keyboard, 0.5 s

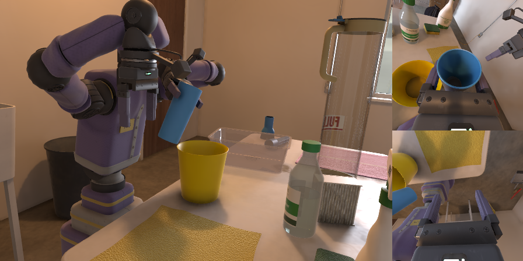R -103 119 573, 0 100 0, -46 0 -89, 68. L -15 103 753, 37 32 -87, -78 -40 -48, 59. Camera 1126, 1 24 97, 100 -5 0

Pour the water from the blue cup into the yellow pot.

L> d1 f1 x5
